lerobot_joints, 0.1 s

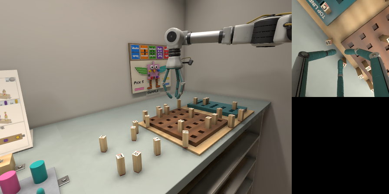R joints 101 34 -91 59 -88 94 89, 696 -218 89, 1 -2 -100, -45 89 -2, 27, tips 0 -20 199, 17 10 199, -17 10 199. Torso joints 285. Base. Camera 183 303 258, 81 -53 -23, -56 -83 -5
{"j1.pos": 101.1, "j2.pos": 33.8, "j3.pos": -91.2, "j4.pos": 58.8, "j5.pos": -88.3, "j6.pos": 94.3, "j7.pos": 88.5, "grip.pos": 15, "thumb_x.pos": 0.0, "thumb_y.pos": -19.6, "thumb_z.pos": 199.2, "index_x.pos": 16.9, "index_y.pos": 10.1, "index_z.pos": 199.2, "middle_x.pos": -17.1, "middle_y.pos": 9.8, "middle_z.pos": 199.4, "t1.pos": 285.1, "forward.pos": 0.0, "left.pos": 0.0, "turn_left.pos": 0.0}

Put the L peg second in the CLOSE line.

{"j1.pos": 100.0, "j2.pos": 27.0, "j3.pos": -90.7, "j4.pos": 51.7, "j5.pos": -87.8, "j6.pos": 93.7, "j7.pos": 82.7, "grip.pos": 15, "thumb_x.pos": 0.0, "thumb_y.pos": -19.0, "thumb_z.pos": 199.1, "index_x.pos": 17.0, "index_y.pos": 10.2, "index_z.pos": 199.2, "middle_x.pos": -16.9, "middle_y.pos": 9.9, "middle_z.pos": 199.4, "t1.pos": 285.1, "forward.pos": 0.1, "left.pos": 0.1, "turn_left.pos": 0.0}
